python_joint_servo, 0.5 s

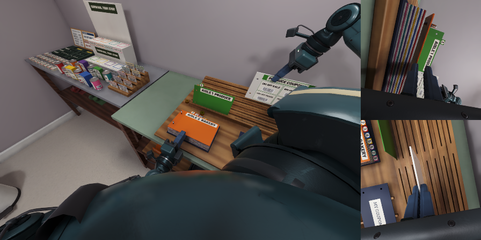R joints 99 117 -79 92 100 -93 -48, 243 -636 247, 33 9 -94, 41 -91 5, 2. L joints 46 7 -104 95 117 36 -153, 333 -228 71, 43 -90 0, 9 4 100, 12. Torso joints 389. Base. Head -35 49. Camera 93 -45 514, 54 -38 -75, -58 -81 0
right.servo_j([1.720, 2.046, -1.387, 1.611, 1.743, -1.620, -0.842])
right.gripper.move(0.002)
left.servo_j([0.811, 0.126, -1.824, 1.651, 2.034, 0.623, -2.672])
left.gripper.move(0.012)
torso.move(0.389)
base.move(0.000, 0.000, 0.000)
head.move(-0.619, 0.852)

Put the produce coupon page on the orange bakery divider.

right.servo_j([1.612, 1.991, -1.027, 1.691, 1.775, -1.815, -0.680])
right.gripper.move(0.000)
left.servo_j([0.763, 0.174, -1.838, 1.691, 1.746, 0.718, -2.525])
